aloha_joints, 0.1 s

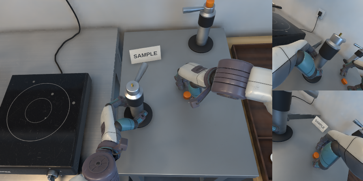R joints 136 13 -99 81 72 -59 51, 869 170 27, 0 0 -100, 91 41 0, 45, tips 21 25 153, 30 90 154, 6 90 154. L joints -14 106 36 118 17 -29 157, 804 349 54, 56 -65 -50, -76 -65 -1, 36, tips 22 -29 153, 30 -85 154, 6 -86 155. Torso joints 281. Camera 488 292 703, 51 7 -86, -1 -100 -9
[-0.251, 1.856, 0.631, 2.064, 0.297, -0.512, 2.732, 0.30, 0.022, -0.029, 0.153, 0.030, -0.085, 0.154, 0.006, -0.086, 0.155, 2.365, 0.233, -1.720, 1.418, 1.259, -1.037, 0.894, 0.37, 0.021, 0.025, 0.153, 0.030, 0.090, 0.154, 0.006, 0.090, 0.154, 0.281]

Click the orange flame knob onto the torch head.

[-0.248, 1.855, 0.630, 2.064, 0.302, -0.510, 2.731, 0.18, 0.026, -0.058, 0.145, 0.030, -0.066, 0.149, 0.006, -0.075, 0.151, 2.359, 0.233, -1.722, 1.421, 1.250, -1.034, 0.900, 0.33, 0.021, 0.028, 0.153, 0.030, 0.087, 0.154, 0.006, 0.086, 0.154, 0.281]
